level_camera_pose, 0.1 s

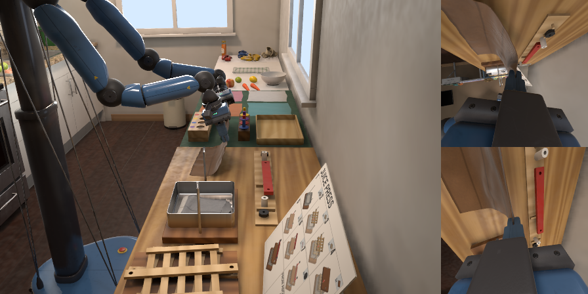R 4 545 1352, 31 95 -1, 95 -31 -3, 2. L 12 550 1603, 16 58 -80, 95 -31 -3, 2. Base. Camera 709, -1 40 92, 100 3 0
R501636588531595499595469497002 L503637651516558420595469497002 B500500500

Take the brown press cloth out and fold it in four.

R501637588534594499594466496000 L505638651517560422594467496000
